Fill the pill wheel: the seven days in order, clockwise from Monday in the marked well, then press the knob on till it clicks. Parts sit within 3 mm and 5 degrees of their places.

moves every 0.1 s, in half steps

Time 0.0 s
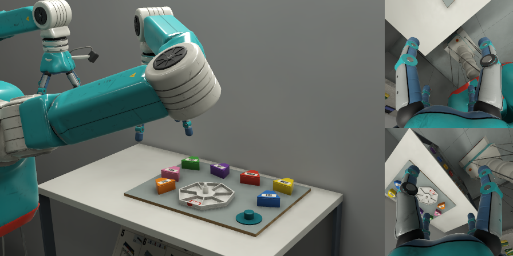C519 R480590522500600500414499552126t500427623i572500623m500572623r428500623e494549451 L417589573500600499585500448126t500573623i573500623m500427623r427500623e355549608

R498498499 L498498499
Ri502500499r498500499
Ri509500496r491500496
Ri512500494r488500494
Ri519500488r481500488
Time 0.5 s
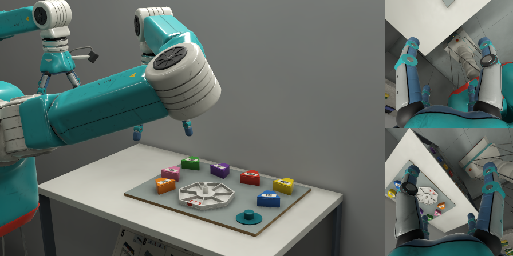C519 R480590522500600500414500552126t500427623i581500619m500572623r419500619e494549451 L417589573500600499585500448126t500573623i573500623m500427623r427500623e355549609

Ri515500490r485500490
Ri511500492r489500492
Ri506500495r494500495
hold
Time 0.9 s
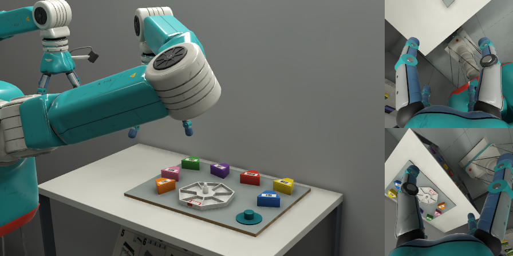C519 R480590522500600500414500552126t500427623i595500610m500572623r405500610e494549451 L417589573500600499585500448126t500573623i573500623m500427623r427500623e355549609

hold
B500500503
B498500512
B497500526
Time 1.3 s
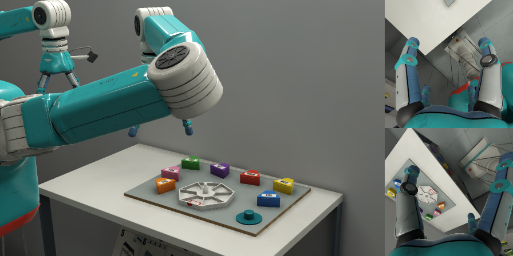C519 R480590524499600500413499550126t500427623i596500609m500572623r404500609e495549452 L415589574500600499586500450126t500573623i573500623m500427623r427500623e354549608

R497496498 B496500538
B494501548
R500498503 L499498502 B493503558
B492504567
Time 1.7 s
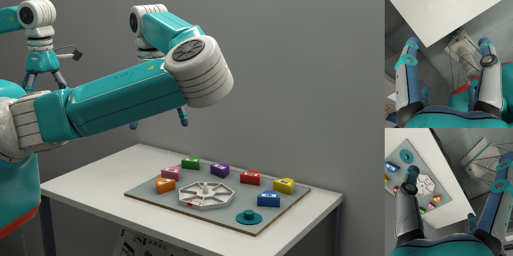C519 R476590538499600500407499537126t500427623i596500609m500572623r404500609e501549468 L405589578500600499593500462126t500573623i573500623m500427623r427500623e340549604

B491505573
R498498499 L498498499 B491507580
B491509585
R499498502 B491511589
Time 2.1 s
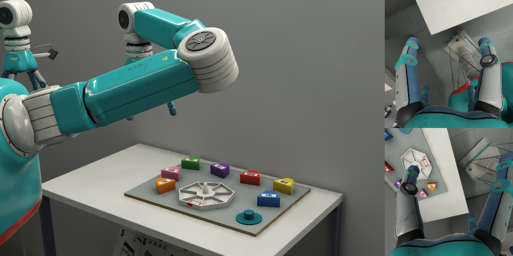C519 R467590556499600500402499518126t500427623i596500609m500572623r404500609e506549492 L390589581500600499598500482126t500573623i573500623m500427623r427500623e322549594

B492512589
B493514587
B495516581
L499498502 B496518571
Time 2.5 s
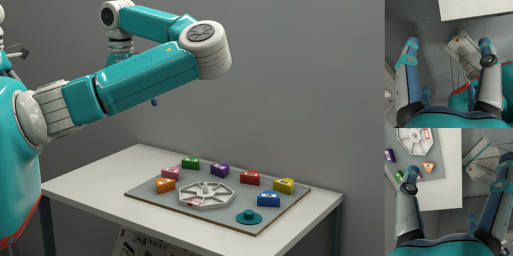C519 R454590573500600500400500497126t500427623i596500609m500572623r404500609e505549520 L373589582500600499600500502126t500573623i573500623m500427623r427500623e304549580

B497520557
B498521544
R502498497 B498523529
L501498498
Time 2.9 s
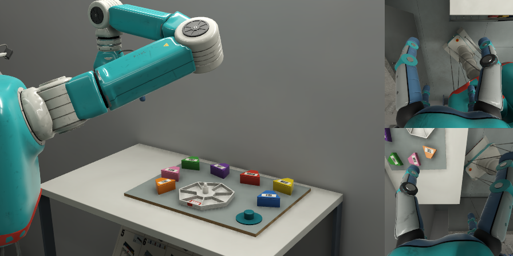C519 R447590582500600500401500487126t500427623i596500609m500572623r404500609e503549535 L366589583500600499599500512126t500573623i573500623m500427623r427500623e296549572

hold
L502496497
hold
hold
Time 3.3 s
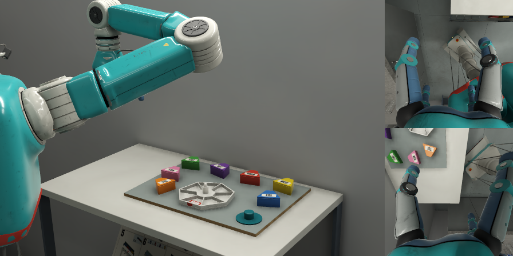C519 R447590582500600500401500486126t500427623i596500609m500572623r404500609e502549537 L365588582500600499599500513126t500573623i573500623m500427623r427500623e295549571

R501498498
hold
hold
B500500500
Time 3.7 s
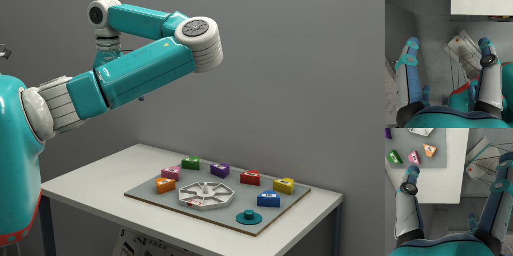C519 R447590582500600500401500486126t500427623i596500609m500572623r404500609e502549537 L365588582500600499599500513126t500573623i573500623m500427623r427500623e295549571

hold
Re498492496
hold
hold
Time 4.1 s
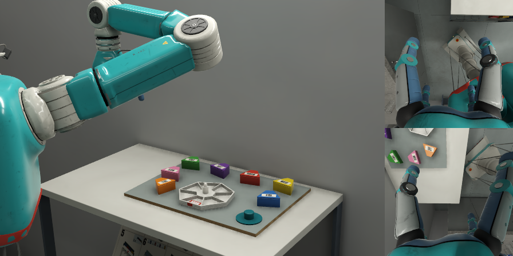C519 R447590582500600500401500486126t500427623i596500609m500572623r404500609e502548536 L365589583500600499599500513126t500573623i573500623m500427623r427500623e295549571

Re499490494
hold
R501498498500504500500t500506500m500494500
R510504497500518500500t500512500m500488500
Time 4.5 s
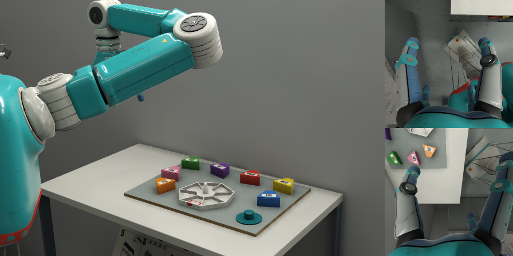C519 R447590582500600500401500489124t500431624i596500609m500569624r404500609e502547536 L365588582500600499599500513126t500573623i573500623m500427623r427500623e295549571

R520510500503538500500t500512500m500489500
R534518501503560500500t500510499m500490499
R544524500501578498500t500507500m500490500
R550528502500592497500t500505500m500489500
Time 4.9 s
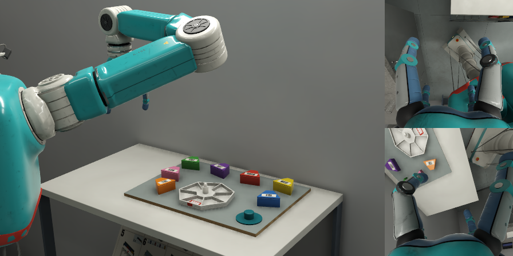C519 R455595583501600501407500538098t500444623i596500609m500555623r404500609e504548530 L365588582500600499599500513126t500573623i573500623m500427623r427500623e295549571

R555530503501602496500t500505500m500488500
R558530503501604496500t500506500m500489500
R556532502501604496500t500507500m500489500
R556532502500606497500t500508500m500488500e505508479
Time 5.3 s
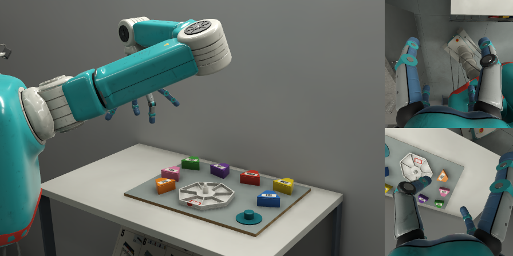C519 R466601584504600499453502588080t500450623i596500609m500544623r404500609e505548524 L365588582500600499599500513126t500573623i573500623m500427623r427500623e295549571

R558530503500606497500t500508500m500489500
R558530506500604497500t500508500m500495500
R559532504498604496500t500510500m500495500
R558532506497604498500t500501500m500496499
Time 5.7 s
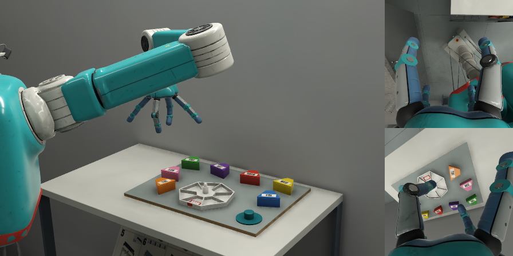C519 R481610585503600494540504592059t500462623i596500609m500534623r404500609e506550521 L365588582500600499599500513126t500573623i573500623m500427623r427500623e295549571

R560532507497604498500t500511497i498500502m500481494r502500502
R560530507498604499500t500505500i501500500m500499500r499500500
R561530505497604500500
R562530506497604500500t500501501
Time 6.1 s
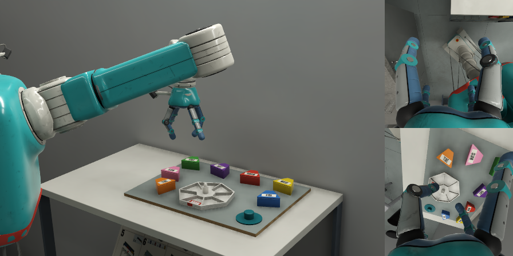C519 R494617587497600491593506535049t500467623i596500609m500529623r404500609e506550520 L365588582500600499599500513126t500573623i573500623m500427623r427500623e295549571

R561530508497602500500
R561532508499602502500
R563532509499604502500
R563530509498606503500
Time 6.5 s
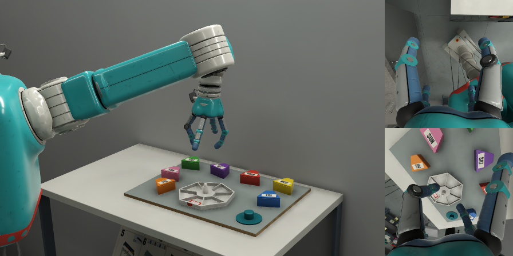C519 R508625589490599495591507459050t500468623i595500610m500532623r405500610e506551522 L365588582500600499599500513126t500573623i573500623m500427623r427500623e295549571

R563530509498604503500
R564532510500604503500
R564532510500604503500
R563530509502604501500
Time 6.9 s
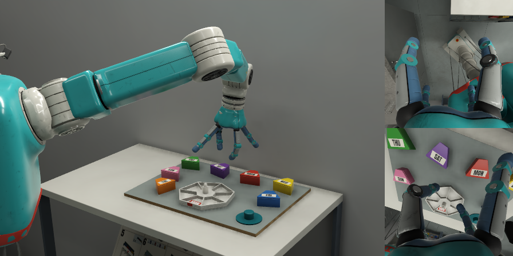C519 R522632592486599504534509406050t500468623i595500610m500532623r405500610e506553525 L365588582500600499599500513126t500573623i573500623m500427623r427500623e295549571

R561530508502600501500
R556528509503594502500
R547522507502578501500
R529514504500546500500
